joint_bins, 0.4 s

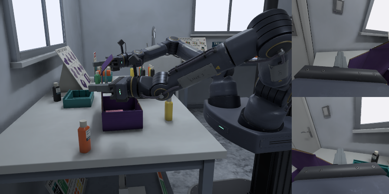R joints 48 55 68 95 0 -17 -68, 698 -192 213, 93 36 -6, 36 -93 -3, 0. L joints 32 45 40 97 -27 -28 -24, 700 169 183, 93 -35 -6, -35 -94 2, 0. Torso joints 395. Base. Camera 663 909 353, -17 -95 -27, -98 18 0

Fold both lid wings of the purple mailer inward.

129 141 126 127 119 122 126 1 125 133 128 121 126 131 128 0 128 128 128 128
